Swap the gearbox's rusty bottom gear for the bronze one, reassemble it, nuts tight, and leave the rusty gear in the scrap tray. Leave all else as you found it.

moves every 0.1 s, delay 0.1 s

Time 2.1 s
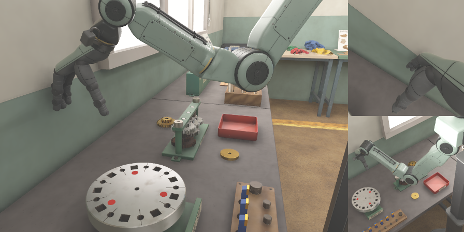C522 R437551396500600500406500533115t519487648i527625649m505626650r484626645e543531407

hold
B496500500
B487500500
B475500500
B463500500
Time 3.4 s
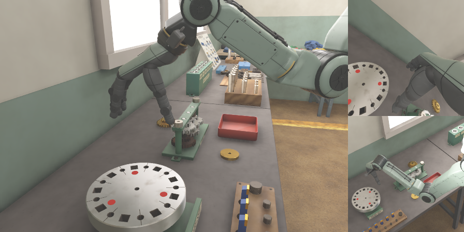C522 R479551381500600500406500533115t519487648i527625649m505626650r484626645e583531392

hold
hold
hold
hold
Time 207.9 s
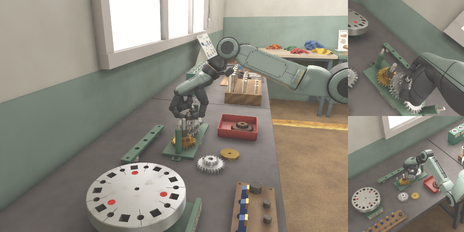C522 R507580444497600492400497503010t523536629i524575631m508554576r487552567e615542415

R500500500t500498500i500501500
R500496500t500494501i500506500m500500501r500500501
R500489500t500491502i499510500m500499506r500498505
R500477499t499490501i498511499m500500507r500499506
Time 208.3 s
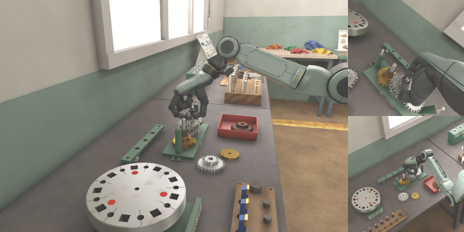C522 R507579444497600492400497503017t523531629i524579631m508554577r487552568e615542415

R501468496t499492502i498509501m500500507r500499506
R505469485t500496500m500500507r500499506
R510476473500501499500t500499500m500499506r500498505
R513492462t500500499i500501500r500498504
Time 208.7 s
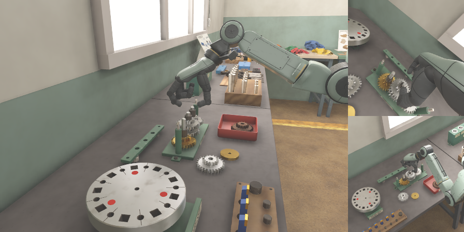C522 R509566439497600492400497503031t522522630i522590632m508553586r487550576e614542415

R515508457499501500500m500500502
R516515454499501500500r500500502
R517517453500501500500r500500501
R516518456500501500500
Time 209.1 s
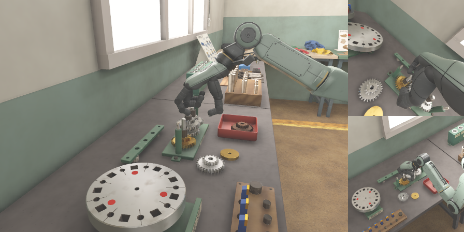C522 R515569420497600492400497505031t522522630i522590631m508553589r487548579e623545408

R514521460499501500500
R511528468499501500500
R508535477
R504532488
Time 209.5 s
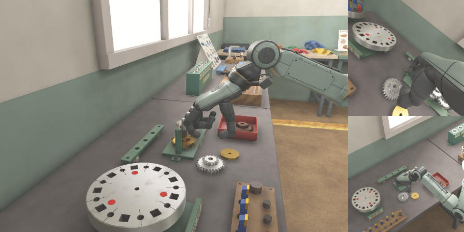C522 R521580404497600492400497507031t522522630i522590631m508553589r487548580e635546403

R502525496
R501514500
hold
hold
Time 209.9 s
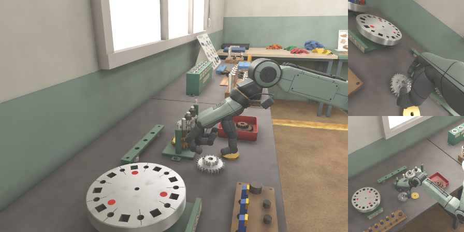C522 R522589402497600492400497507031t522522630i522590631m508553589r487548580e639546402

hold
hold
R498506500500501500500
R497513500500502500500
R499515500500502500500
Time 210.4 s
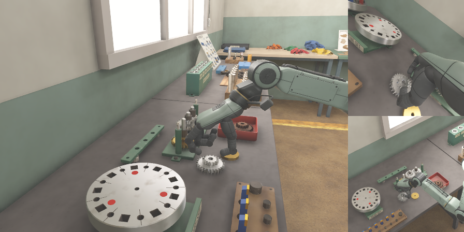C522 R521591402497600492400497508031t522522630i522590631m508553589r487548580e639546402

R500513500500502500500
R501508500
R500502500
hold
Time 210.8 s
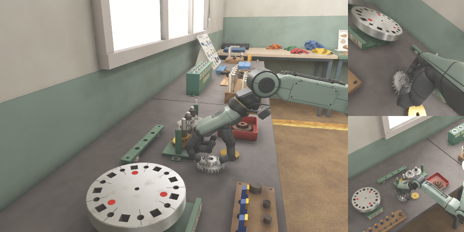C522 R521596402497600492401498510031t522522630i522590631m508553589r487548580e639546402

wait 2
R500501500500497500500t500503499i500497499
R500503500500495501500t501505499i501495499
hold
R501501500500499500500t500498501i501496500
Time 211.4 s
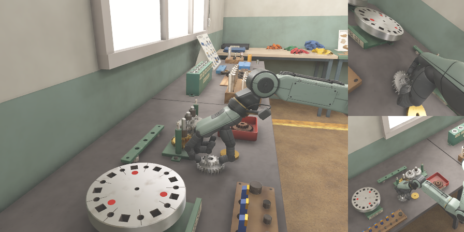C522 R521596402496600492400497506027t522524629i522588631m508553589r487548580e639546402

Rt499497501i500495500
Rt500503499i500497499
R500501500t501512497i502490496m500500497r500500497
Rt502520494i503484492m500500496r500500496
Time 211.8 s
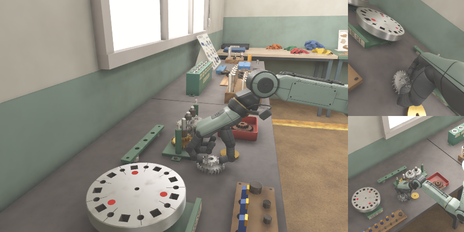C522 R521596402497600491400497505026t522524629i522584631m508553589r487548580e639546402

Rt501520494i503482492
Rt502521494i503480492m500500496r500500496
Rm500500496
Rm500500496r500500497
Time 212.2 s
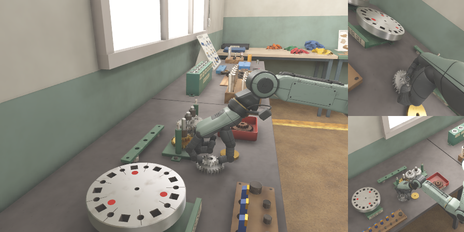C522 R521597402497600491400497505022t522527628i523584630m508553585r487548575e639546402

R500499500t502520493m500500496r500501497
R501496500500500501500
R502490499501500502500m500500497r500501497
R501478499501500502500m500500497r500501497
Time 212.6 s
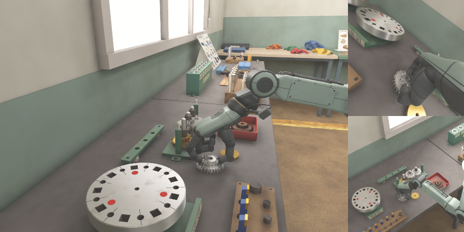C522 R521596402497600491400497505022t522528629i523583630m508553580r487549571e639546402

R500466500
R499457501m500501498r500501498
R499453502
R495455506500498500500
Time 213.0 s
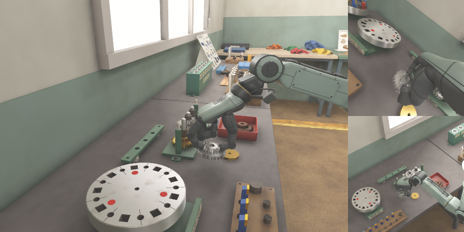C522 R522583402495600492400495505022t522527629i523583630m508553577r487550568e639546402

R491460512500497500500
R485469522499496500500
R480480530499495500500
R476488536500495499500
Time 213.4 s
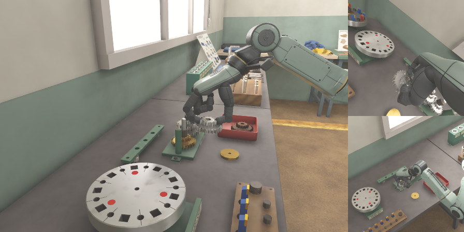C522 R518567407495600492400495501022t522527629i523583630m508554576r487551568e629546404

R474493539500495499500
R474496538500495500500
R477500534501495501500
R486508522501496501500
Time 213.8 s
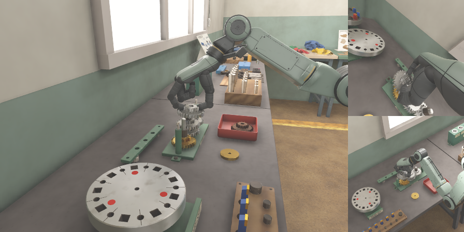C522 R507564423497599490400496493022t522527630i523583630m508554576r487551568e614542411

R494513510
R499509502
hold
hold
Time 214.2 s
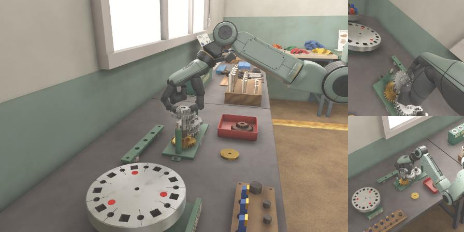C522 R503568430497600491401496489022t522527630i523583630m508554576r487551568e610541414

hold
hold
R501502500498500497500
R502505500497501495500
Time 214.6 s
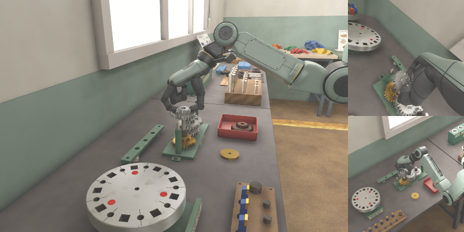C522 R503568430497600491401496490022t522527630i523583630m508554576r487551568e610541414

R501506500498502496500
R500507500500502499500
R500509500500502500500
R501511500500502500500
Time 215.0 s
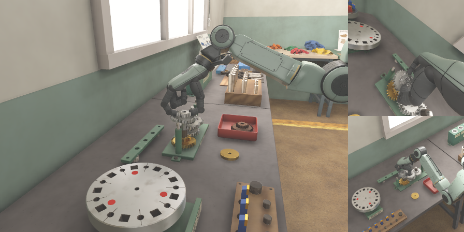C522 R503572430501599489400500492022t522527629i523583630m508554576r487551568e609541414

R500513500
R501511499
R501509500
R501508500
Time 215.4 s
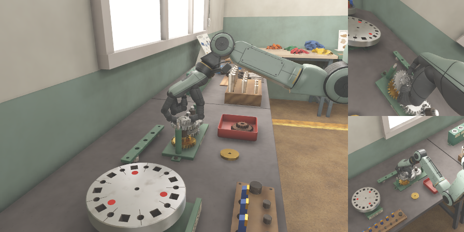C522 R503577430501599488400500494022t522527629i523583630m508554576r487551568e611541414

R501507499
hold
hold
hold
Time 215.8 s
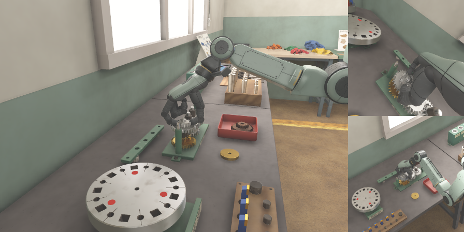C522 R503580430501599488400500494022t522528629i523583630m508554576r487551568e611542413

hold
R500501500t501511497i502490497
Rt501500500i500499500
R501501500t500499500i500501500
hold
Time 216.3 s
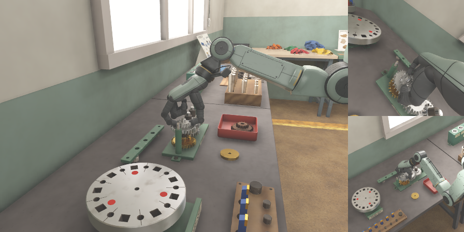C522 R503580430501599488400500494023t522527630i523584631m508554576r487551568e611542413

Rt500499499i500500499
R500500500t500498500
R500497500t499495501i499504500m500500501r500500501
R500493500t499494502i499506500m500499506r500498506
R500486500t499497500m500498509r500499506
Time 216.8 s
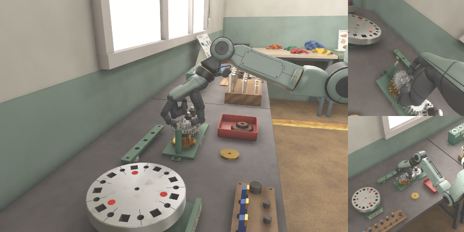C522 R503580430501599488400500494027t522524630i522586630m508554576r487551568e611542413

R500479500t500501499i500502500m500498509r500499507
R500472500i500499500m500500507r500499506
R500469500r500499505
R500473500t500500499m500501503
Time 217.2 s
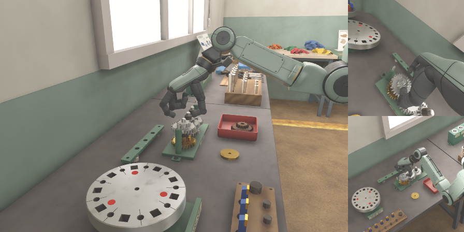C522 R503571430501599488400500494030t521522630i522591630m508552587r487549576e609541414

R500482500r500500502
R500492500
R499497500
hold
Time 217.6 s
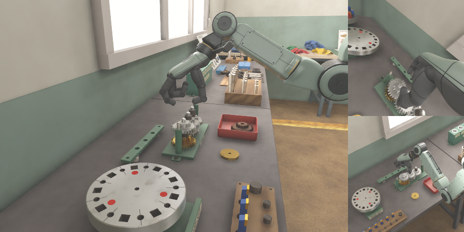C522 R503562430501599489400500494030t521522629i522590630m508553589r487548580e607540415

R500500500
hold
Rt501499504i500504506m499500505
Rt501490515i502515517m498505526
Rt501477519i504527518m498531550
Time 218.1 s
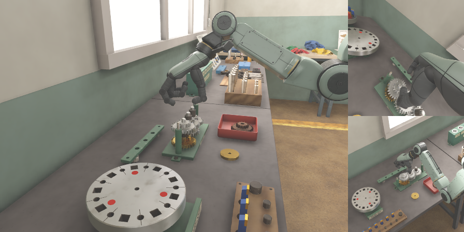C522 R503562430501599488400500494032t522521631i522593635m507552593r487548580e607540415

Rt499469514i505527511m501560552
Rt499476504i503517502m502564531
Rt497488499i505504500m501541509
Rt498495499i504502500m501519500
